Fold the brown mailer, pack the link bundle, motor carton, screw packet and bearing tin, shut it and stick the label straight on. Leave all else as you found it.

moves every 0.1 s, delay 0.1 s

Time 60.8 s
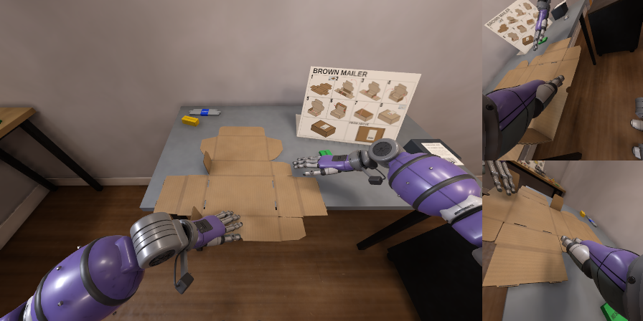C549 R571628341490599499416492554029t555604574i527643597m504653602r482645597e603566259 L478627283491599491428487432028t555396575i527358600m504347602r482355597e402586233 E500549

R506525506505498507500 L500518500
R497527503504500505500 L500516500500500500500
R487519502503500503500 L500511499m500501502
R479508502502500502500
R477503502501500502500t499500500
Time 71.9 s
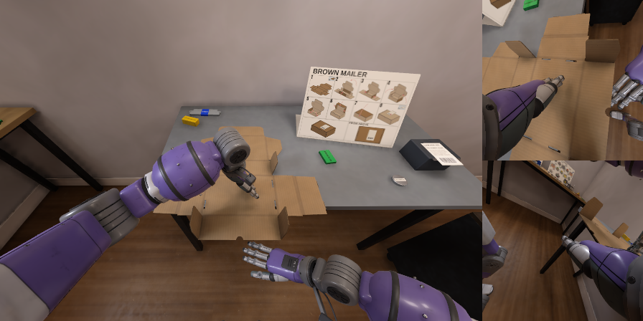C549 R522651274492600504411491544028t555604574i526642600m504652605r482645597e605576225 L490619314459582461441443443029t555396575i527357597m504347602r482355597e432576283 E500549

R500482504
R500472502
R500464504
R500460509
R500460517
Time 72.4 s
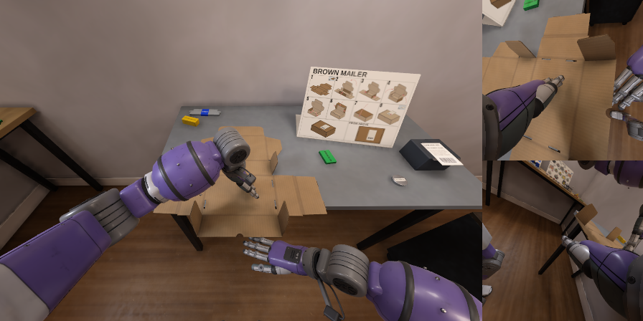C549 R523640276493600504411492544028t555604574i526642600m504652605r484644599e608572226 L490619314459582461441443443029t555396575i527357597m504346601r482355597e432576283 E500549

R500463525r497501498
R500470534 Lm501505506
R500480538r496503497
R500489527r496504495 Lm501506507
R501495509r495504495
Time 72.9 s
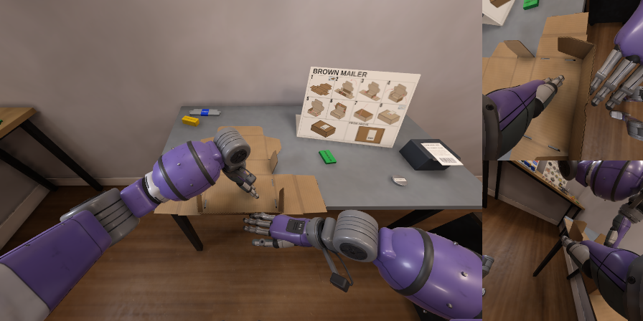C549 R523624288493600503410492544028t555604574i526642599m504652605r485641602e609569236 L490619314459582461441443443030t555396575i527357597m504345600r482355597e432576283 E500549

R505500486500499499500r493506492 Lm501507508
R510503468499497496500r493506491
R514504463498497495500r494506491 Lm501508509
R518504466497497495500r496504492
R524503477497497496500 Lm502508509
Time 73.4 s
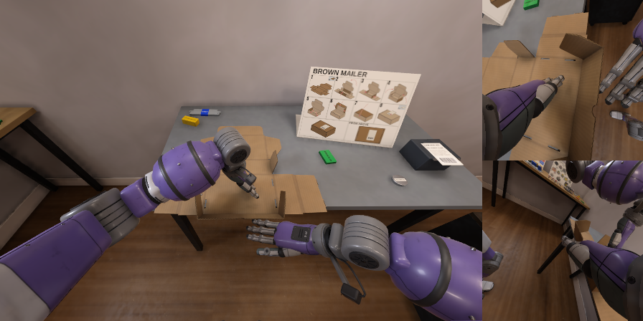C549 R527624279498600502408497540028t555604574i526642599m504652605r480644599e613564232 L490619314459582461441443442030t555396575i527357597m503345600r482355597e432576283 E500549

R531503486498498496500r502500499 Lm502509510
R539503494498498496500r504498503
R544503498498498495500r503499503 Lm502508509
R547502501498499495500r502499503
R544502501498499495500
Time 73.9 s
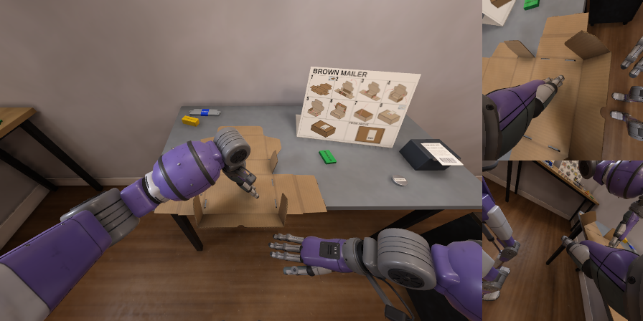C549 R544625272505600499407506536028t555604574i526642599m504652605r482646596e621544230 L490619314459582461441443442030t555396575i527357597m504345601r482355597e432576283 E500549

R528502501498499497500
R510501501 Lm503508508
hold
Lm503509509
Lm503510510
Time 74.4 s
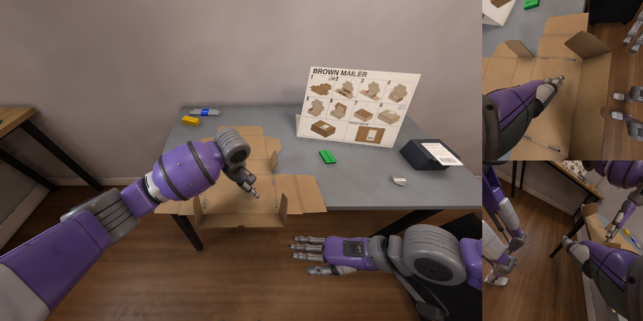C549 R557626272510599496407510535028t555604574i526642599m504652605r483645597e623533231 L490619314459582461441443442030t555396575i527357597m504345600r482355597e432576283 E500549

Ri500502497
R499500500 Lm502511511
R499501499
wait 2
Lm503511512
hold
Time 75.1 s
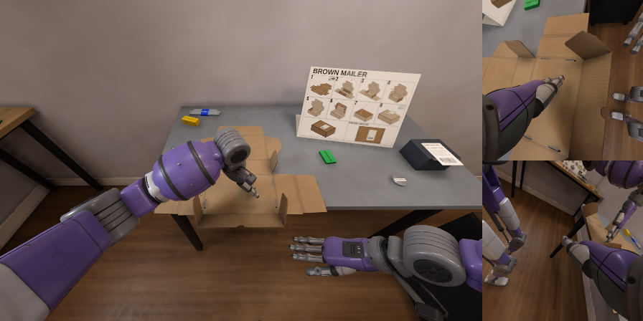C549 R556626271510599496407510535028t555604574i526641600m504652605r483645598e623533231 L490619314459583461441443442029t555396575i527357597m504346601r482355597e432576283 E500549

R509506506500502501500 Lm503512512
R525517515501506502500 Lm503510510
R538526522501509502500
R541529523502509503500 Lm502511511
R540528525502510503500 Lm502512511
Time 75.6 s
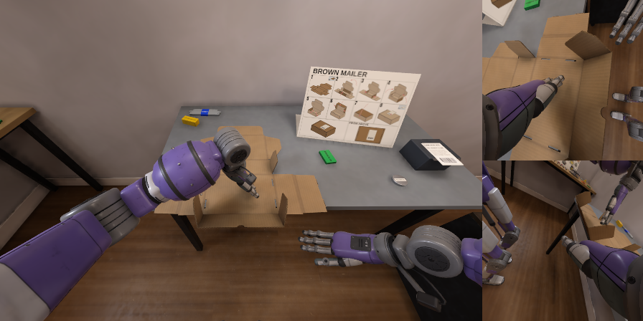C549 R567634278506600497410507543028t555604574i526641600m504652604r483645598e623534230 L490619314459583461441444442029t555396575i527357597m504346601r482355597e432576283 E500549

R533524525502511503500
R523518525502511502500
R510511524502511502500 Lm503512512
R500504520502509502500 Lm503513512
R498499513501506501500
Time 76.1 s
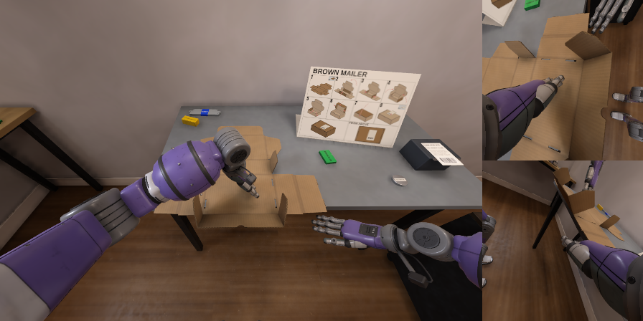C549 R579643290501600499420501560028t555604574i526641600m504652604r483645598e622543230 L490619314459583461441444442029t555396575i527357597m504346601r482355597e432576283 E500549

R500493508501502501500
R502486505501499501500 Lm503513513
R502475507502496502500r500497503 Lm502514513
R500464510503493503500
R494458514503491504500r499499500 Lm503513513
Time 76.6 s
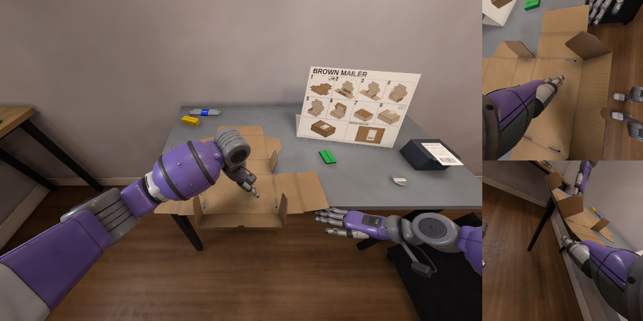C549 R579635295498600502420497560028t555604574i526641600m504652604r483642601e622541231 L490619315459583461441444442029t555396575i527357597m504346601r482355597e432576283 E500549

R486458513503490505500r499501498 Lm503514514
R478460513502489505500m500502497r499503496
R470466511502489505500m500503496 Lm503513513
R464472509502489504500m500504494
R458478508501490503500m500505493
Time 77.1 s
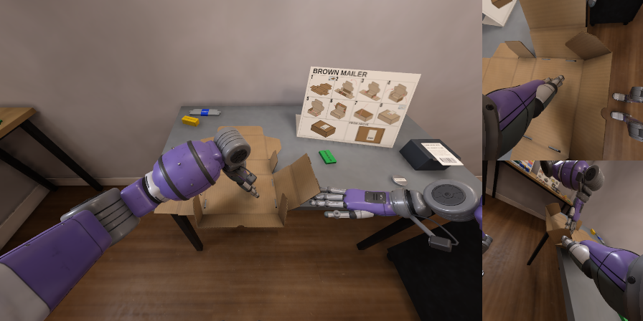C549 R569615301489599506410488543026t555604574i526641600m504649607r482644597e623534232 L491619315459583461441444442029t555396575i527357597m504347602r482355597e432576283 E500549

R455485506500493502500m501505492e493527513 Lm503512512
R452491504500495501500m501505492
R463496503m501505492 Lm503512511
R481499501m501504492
R501490504500499500500m501504492
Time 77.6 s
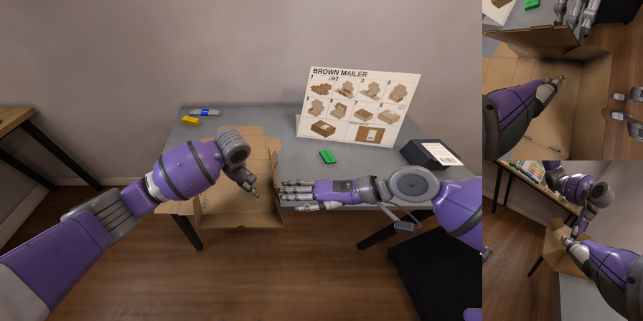C549 R548609303487599505407486534028t555604574i526641600m504652604r482645597e620547238 L491619314459583461441444442029t555396575i527357597m505346602r482355597e432576283 E500549

R515471510500496500500m501501495 Lm502513512
R518462516500495500500m501502495
R512467519500495499500m501502498
R502476524501496498500
R490485530501497496500m499498505
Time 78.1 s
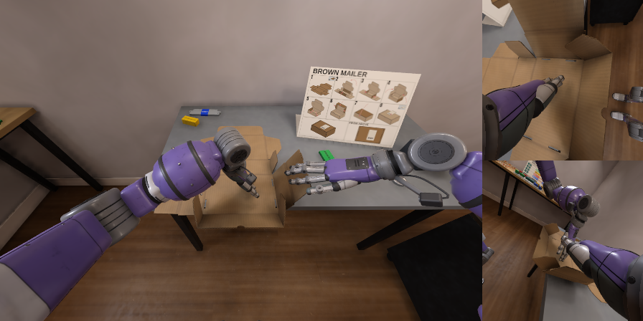C549 R553595310488599504405487527030t555604574i526641600m505656596r482645597e620544240 L491619315459583461441444442029t555396575i527357597m504347602r482355597e432576283 E500549

R480490538502498495500m499497506
R473493543503498493500m499499503 Lm503513513
R470495546503497492500m500499502
R468495547504497492500
R476495536503498494500
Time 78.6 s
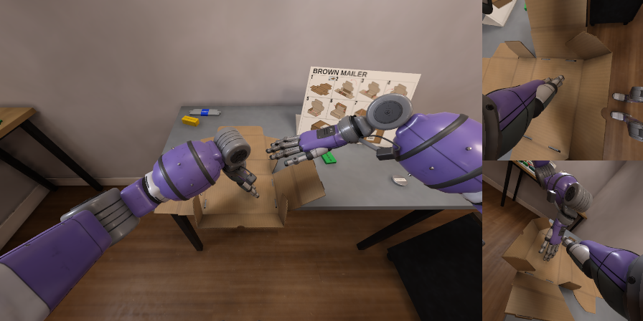C549 R542590331499600508402497522029t555604574i526642600m504654601r482645597e607557262 L491619314459583461441444442029t555396575i527357597m504346602r482355597e432576283 E500549

R488497518
R498500504
hold
hold
hold
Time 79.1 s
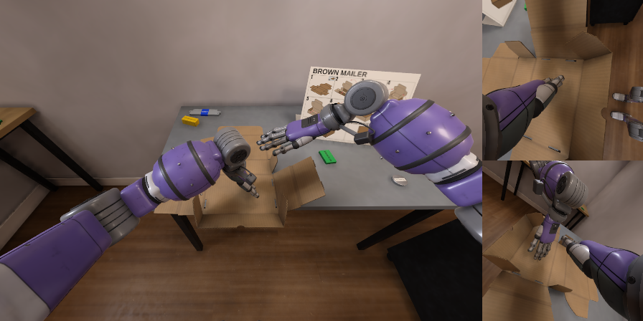C549 R537589338502599510402500521029t555604574i526642600m505654602r482645597e599558272 L490619315459583461441444442029t555396575i527357597m505346602r482355597e432576283 E500549

Ri500499500 Lm502513512
Rt511492504i498495505m500492508r500499502
Rt523467521i494485513m499454524r501479516 Lm502514512
Rt514438538i491476517m500409508r504427519
Rt479416545i492474515m502407468r507402483
Rt441416528m502443450r507426454 Lm502514513
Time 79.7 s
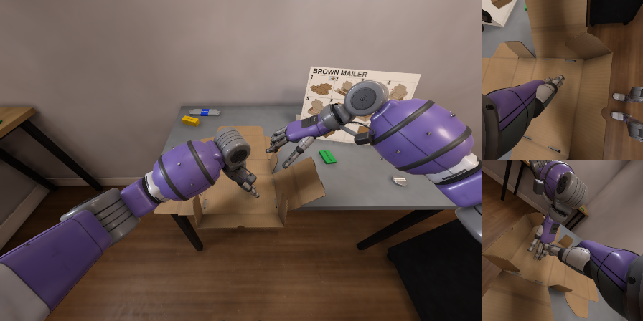C549 R537589338502599510402500521024t576559604i518618618m504578621r485591620e599558272 L491619315459583461441444442029t555396575i527357597m504347601r482355597e432576283 E500549

Rt446446511m502483465r503471456 Lm502515514
Rt469472498
Rt490490497r500499493
R498502504t496503500i500497501m500500499r500501495
R493509520502499500500t498512501i500492502
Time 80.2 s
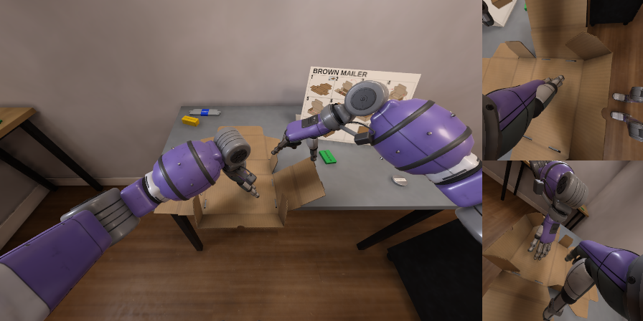C549 R537589338502599510402500521071t517488623i515605624m506544575r490539569e599558272 L491619315459583461441444442029t555396575i527357597m504347602r482355597e432576283 E500549

R486517537503498500500t499516501i500488501
R483521546503498499500t500513500i500490500 Lm503515514
R483521546504499499500t500511500i500494499
R486524539504499499500t500513500i500492499 Lm503515514
R489527529503499499500t500514500i500489500
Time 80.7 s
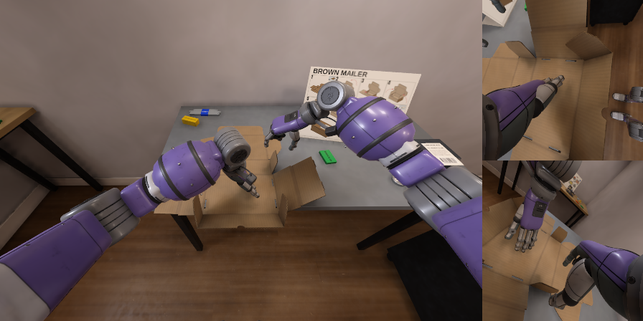C549 R530598358502599514402500518043t516509624i515590626m506544575r490541566e586560283 L491619314459583461441444442029t555396575i527357597m505347602r482355597e432576283 E500549

R494528518t500511500i500488500
R497529509t500509500i500488500 Lm502514514
R499529503t500508500i500488500
R500526501t500498500i500497500
R501516500501500500500t501510498i501488498m500500498r500500499 Lm503513513
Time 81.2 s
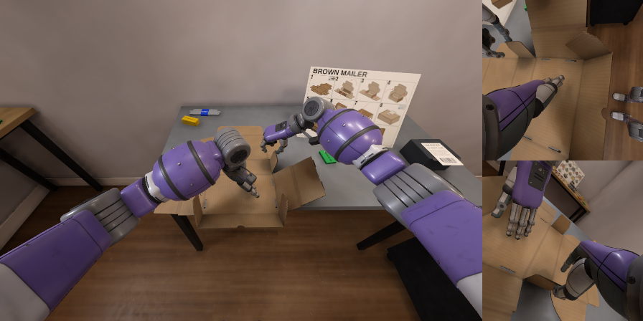C549 R527613365503599516401500517017t515525625i515571626m506544574r490541566e575563288 L491619315459583461441444442029t555396575i527357597m504347603r482355597e432576283 E500549

Rt500501500i500497500m500500499r500499500 Lm503515513
Rt499503500i499496500m500500501 Lm503516514
Rt500511497i501489497m500500499r500500499
Rt500501500i500498500m500500501r500500501 Lm502514513
Rt500502501i500498501r500500501 Lm502513512
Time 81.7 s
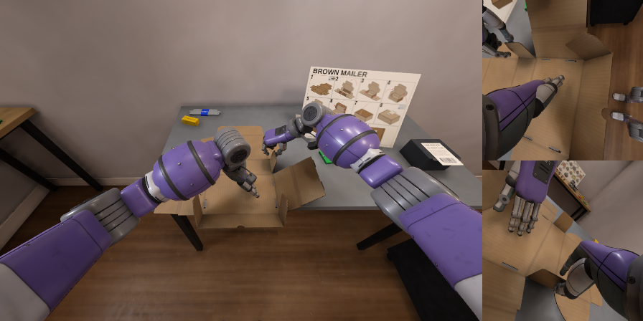C549 R528616365503598517401500517003t515533623i516560624m506544573r490540565e575565287 L491619315459583461441444442029t555396575i527357597m504347603r482355597e432576283 E500549

Rm500500501
Rt500503500i500497500
Rt500505500i500495500
Rt500505500i500495500
Rt500505500i501495500
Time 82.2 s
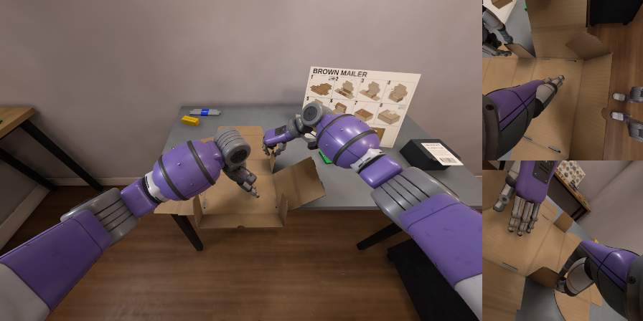C549 R528616365503598517401500517001t515535624i516558626m506544574r490540566e575565287 L491619315459583461441444442029t555396575i527357597m504347602r482355597e432576283 E500549

Rt500505500i501495500 Lm503513512
Rt500505500i501495500
Rt499503499i500495499
Rt501510496i502490496m500500498r500501498
R500501501t502518492i503482491m500500497r500500497 Lm503513512
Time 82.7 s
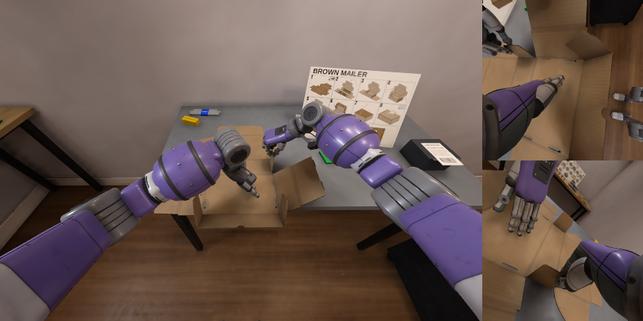C549 R528616365503598517401500517000t515539625i516553626m506544574r490540566e575565287 L491619315459583461441444442029t555396575i527357597m504347602r482355597e432576283 E500549

Rt503523490i504479490m500500497
Rt502521491i502479490m500500497r500500497
Rm500500497r500500497
Rt503521491m500500497r500500497 Lm502513511
Rm500500497r500501497
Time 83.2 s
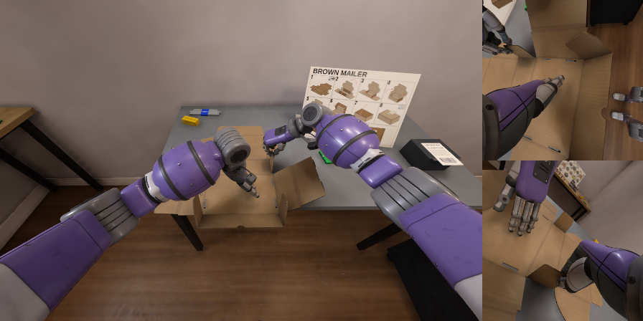C549 R528616365503599517401500517000t515541624i517552625m506544569r490540561e575565287 L491619315459583461441444442029t555396575i527357597m505347602r482355597e432576283 E500549

R500499500 Lm502513512
R500494493m500500497r500501497e511498496 Lm502514513
R500489485
R500489480m500500497r500501498
R499490478 Lm502514513
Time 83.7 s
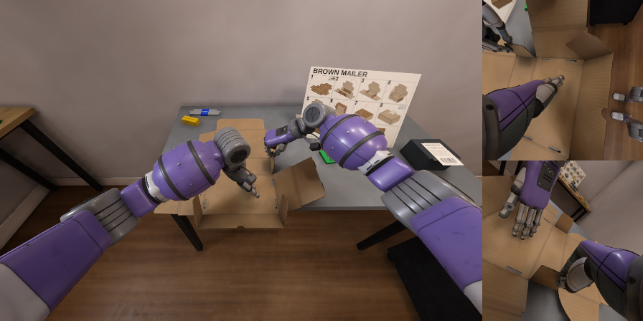C549 R528613360503598517401500517000t514541624i516553625m506544565r490542557e579565285 L491619314459583461441444442028t555396575i527357597m506348603r482355597e432576283 E500549

R499491477 Lm500513512
R499494477t504521491m500501499r500501499
R499497475
R499501475 Lm497509509
R500506475 Lm496508508
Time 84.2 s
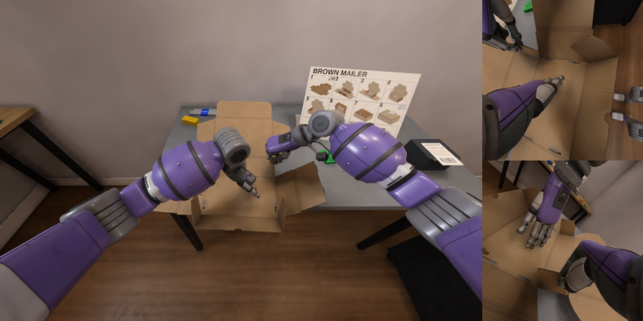C549 R528610349503598518402500517000t514541624i516553625m506545563r490543556e588567277 L491618314459583462440444443027t555396575i527357597m509351606r482355597e432576283 E500549

R500510476 Lm496507507
R500515476 Lm495506506
R500518479 Lm495506506
R501519487t506520492 Lm494506506
R502519495 Lm493506506
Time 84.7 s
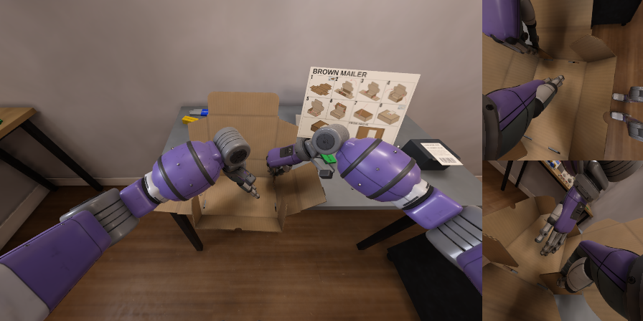C549 R527614338502598518402499517000t514541624i516553625m506545563r490543556e594569270 L491618314459583462440444443027t555396575i527357597m507350605r482355597e432576284 E500549

R502515500
R503513501 Lm493506506
Rt502521491 Lm493506506
Lm493506505
L496506501m493505505
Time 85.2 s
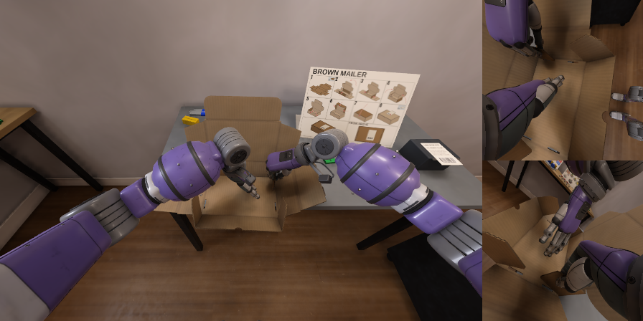C549 R527616337502598518401499517000t516541624i516553625m506545563r490543556e594570269 L491619314459583462440444443028t555396575i527357597m506349605r482355597e432576284 E500549

L496492501m493505504e504492508
L495477501496499504500m493505504e501486512
L494473502498501501500m498500499
L491481501501503497500m504494494
L486490501504505493500m505494494
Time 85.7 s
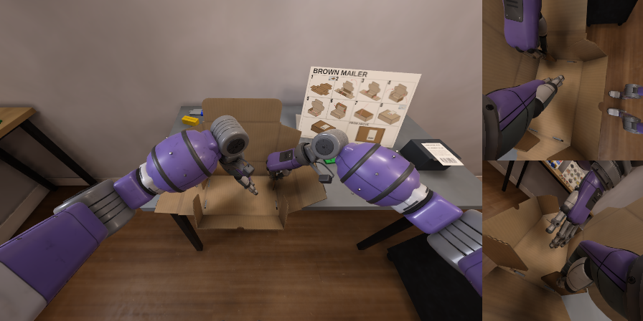C549 R527616337502598518401499517000t515541624i516553625m506545563r490543556e594570268 L488610313458582461440442445026t555396575i527357597m499352607r482355597e430572286 E500549

L483496502506507490500
L479501502507508488500
L477503502507509488500
L476504502508509487500
L476504502508509486500
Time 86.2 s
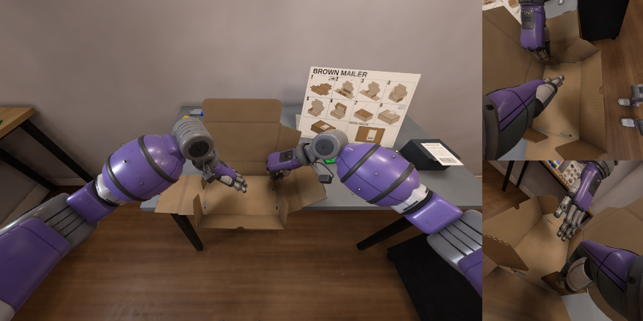C549 R527616337502598518401499517000t515541624i516553625m506545563r490543556e594570268 L479609315471593477422463449029t555396575i527357597m504347602r482355597e415572278 E500549

L477504502508509486500
L478503502508509487500
L479504501508509487500
L479505500508509486500
L481505500507509486500
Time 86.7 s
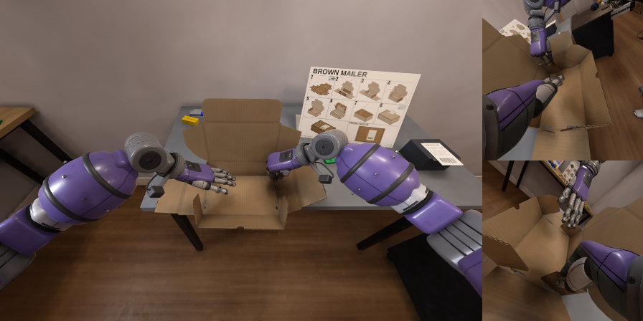C549 R527616337502598518401499517000t515541624i516553625m506545563r490543556e594570268 L468611316493600495409492460029t555396575i527357597m504347602r482355597e397570262 E500549

L482505500507509486500
L484505499507509486500
L486505498507509486500
L487506498506509485500
L487507497506509485500
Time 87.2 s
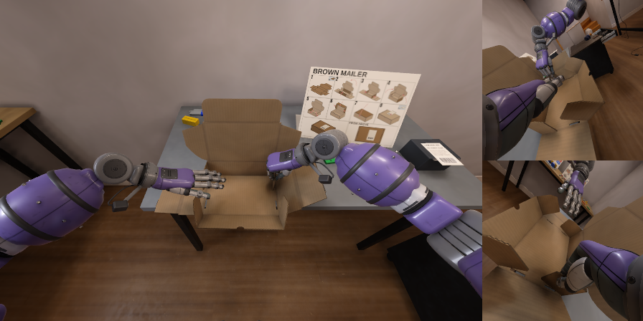C549 R527616337502598518401499517000t515541624i516553625m506545563r490543556e594570268 L460613316520598507405521477029t555396575i527357597m504347602r482355597e388567249 E500549

L489506497506509486500
L490506497506510486500
L489506497506510485500
L489507498506509485500
L492508498505507488500
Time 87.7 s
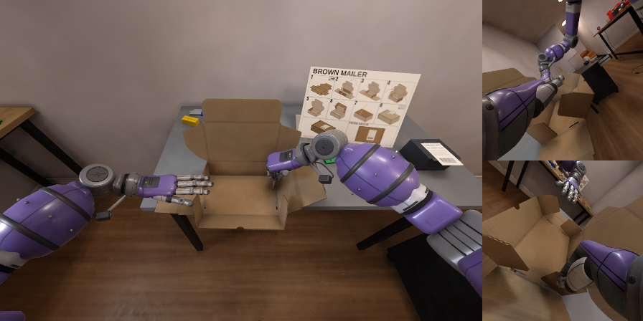C549 R527616337502598518401499517000t515541624i516553625m506545563r490543556e594570268 L455615314548587512413548497029t555396575i527357597m504347602r482355597e389572243 E500549

L494510499504506491500
L496515500503504495500
L498519501502503497500
L499520501
L500518503499500500500
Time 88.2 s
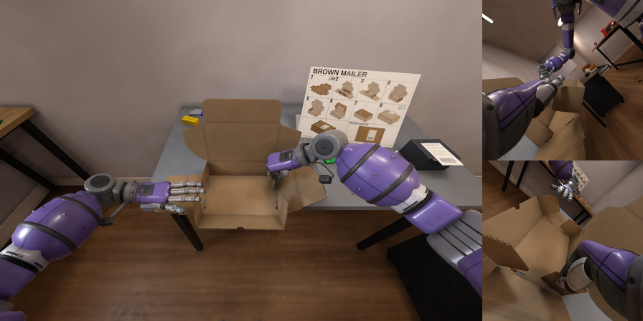C549 R527616337502598518401499517000t515541624i516553625m506545563r490543556e594570268 L453622314560579513420560507029t555396575i527357597m504347602r482355597e395578244 E500549

L501512509497500501500
L501508516494500501500
L501507520492500501500e510499526
L501508520492500501500i499501502
Rt504521491 L501509519494500502500
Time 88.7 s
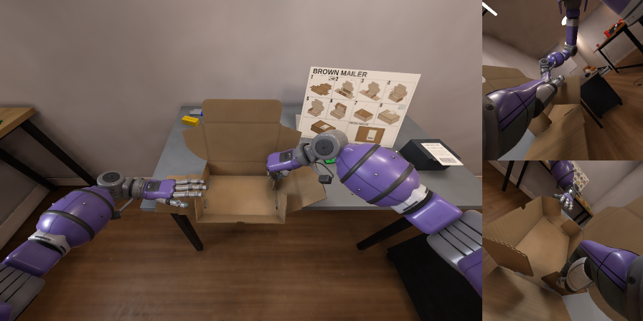C549 R527616337502598518401499517000t515541624i516553625m506545563r490543556e594570268 L453627319560580507420560503030t555396575i527355594m504347602r482355597e400580252 E500549

L501511518496500502500i499503504
L503513515497500501500i499505506
L504514512
L506513508
L507512505i501505506
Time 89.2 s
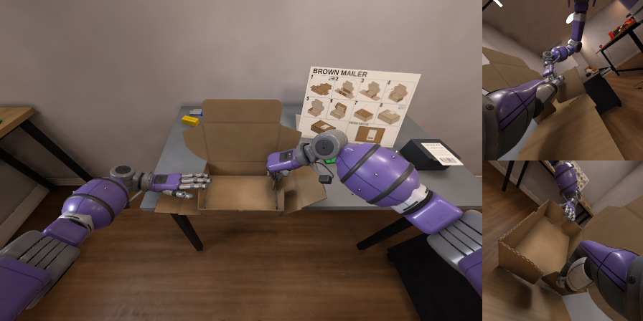C549 R527616337502598518401499517000t515541624i516553625m506545563r490543556e594570268 L454632328560580501420560498030t555396575i525354594m504347602r482355597e408580264 E500549

L508512502i502506507r499501502
L507513500i503507508r497501502
L505512499r496504505
Lr496504506
Li505508509
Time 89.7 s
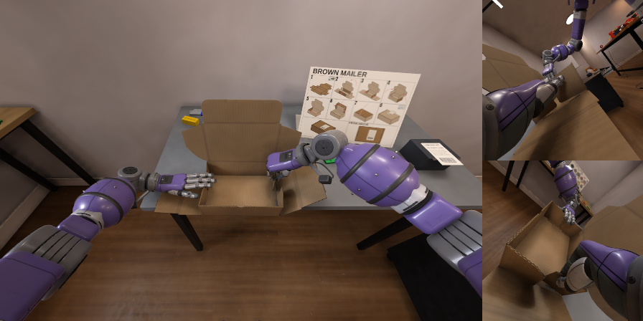C549 R527616337502598518401499517000t515541624i516553625m506545563r490543556e594570268 L457634329561579502421561499030t555396575i523354593m504347602r486350590e412581267 E500549

Lr495507509
Li506508510r495511513
R500501501500500500500 Lr494511513
Li507510511
Lr493509510
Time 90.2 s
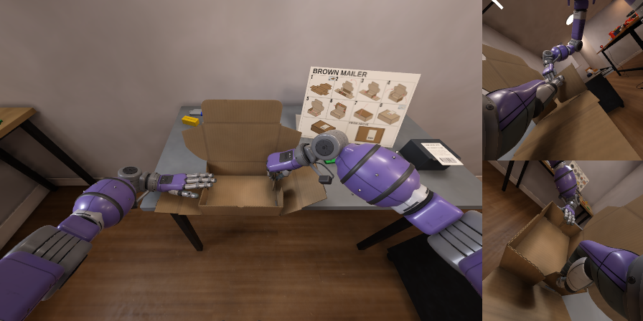C549 R527616336502598518401499517000t515541624i516553625m506545563r490543556e594570268 L458634329562579502421562499030t555396575i523354594m504347602r486352593e412581267 E500549

Li508511511r492509510
R500500501500500500500 Li509510510r491510511
hold
Li510509509r490510511
Li510509509r490511512
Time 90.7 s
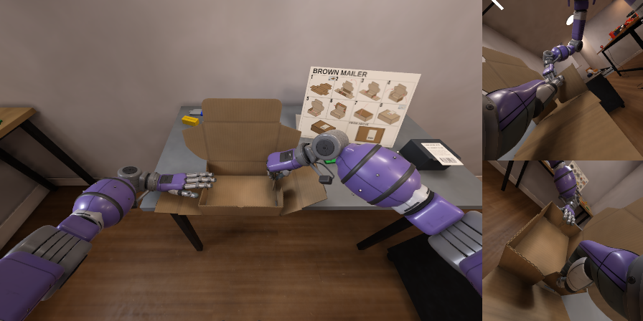C549 R527616337502598519401498517000t515541624i516553625m506545563r490543556e594570268 L458633329562579502421562499029t555396575i524357597m504347602r484352593e412581267 E500549

Rt505520492i504480491 Li510509509r491512512
Rt502510496i502490496 Li510509509r491513514
Rt500499500i500500499 Lr491514514
Ri500501500 Li509510510r491514514
Rt501499500i500501500 Li508511511r491515515
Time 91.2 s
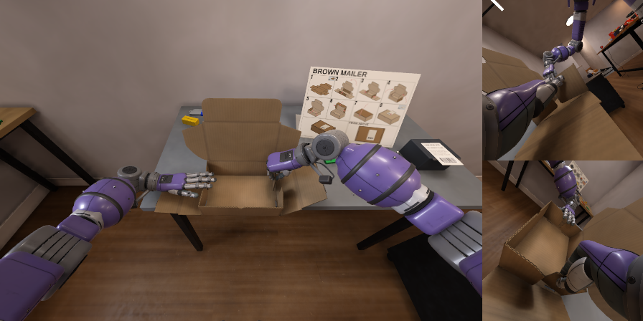C549 R527616337502598519401499517000t515539624i516554625m506545563r490543556e594570268 L458633329562578502422562500030t555396575i527355595m504347602r483353595e412581267 E500549

R499501501t501498500i500502500
Rt500497500i499503500 Lr492515514
Rt500493500i499507500m500500502r500498504 Li508512511r491514514
Rm500499507r500497506 Lr492515514
Rm500499505r500498508
Rt500499500m500498505 Lr492514513
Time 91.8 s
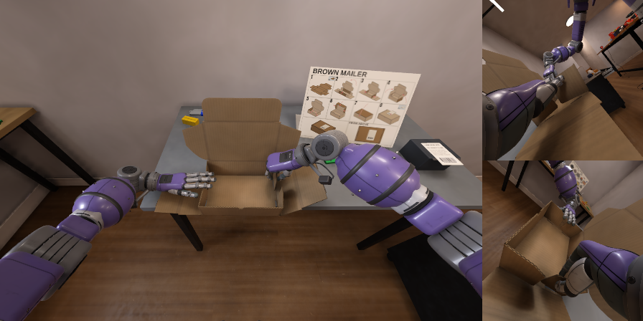C549 R527616336502598518401499517005t515532624i516560625m507544566r490541559e594570268 L458633329563578503422563500029t555396575i527357597m504347602r482353595e412581267 E500549

R501489502499500499500i500501500m500499504r500500504 Lr492516514
R502472502
R507460500498501501500m500500502 Li507510509
R513455496497502503500m500500502
R519456492495502504500m500501502 Li507510509
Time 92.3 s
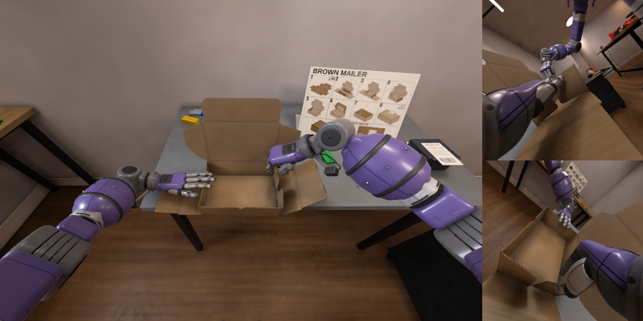C549 R528606336502599517402499518006t515531624i516563625m507543572r490540566e596566269 L458633329563578503422563500028t555396575i527358598m504347602r482356597e412581267 E500549

R524458490494502506500 Li507509509
R520472492495502505500 Li507508509
R510487497
Li507510510r493514513
Li507513512
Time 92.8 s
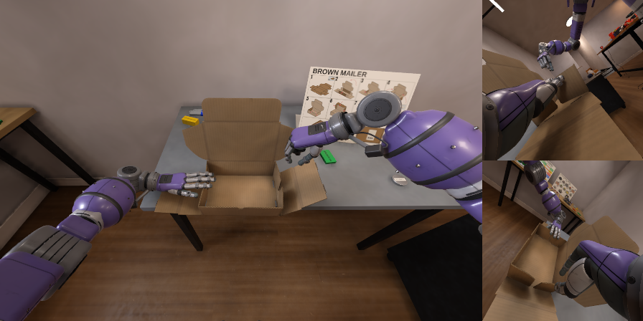C549 R537589332495599511403493521007t515531624i516563625m507543574r490540566e604559266 L458632329563578503422563500030t555396575i527355595m504347602r482356598e412581267 E500549

hold
Li507510509
hold
R499501502 Li507508508
R499501503
hold
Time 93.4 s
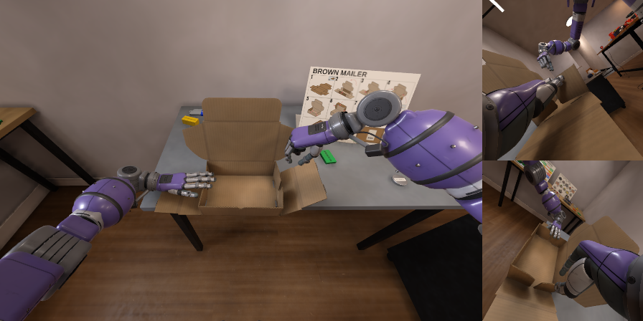C549 R537589332495599510403493521007t515531624i516563625m507543574r490540566e604559266 L458633329563578503422563500029t555396575i527357597m504347602r482355597e412581267 E500549

hold
R500501501 Lr494516514
Rt500498501i500503501m499500502
Rt500488503i500514503m499499512r500499506
Rt500473502i501526502m498513534r500502528 Li506510510r494515514
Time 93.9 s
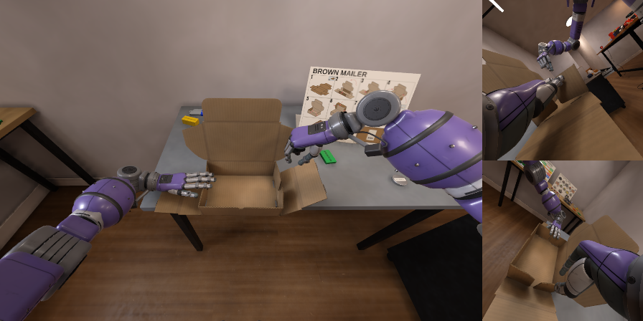C549 R537589332495599510402493521009t515530625i516565626m506543576r490540566e604559266 L458633329563578503422563500029t555396575i527356596m504347602r482356598e412581267 E500549

Rt500464499i504534498m498543546r498530551 Lr493514513
Rt500469496i504527496m498554535r497556546 Lr493515514
Ri504516496m500545514r497561523 Lr493515514
Rm500525501r501533504
Rm500511499r501514499 Li506511510
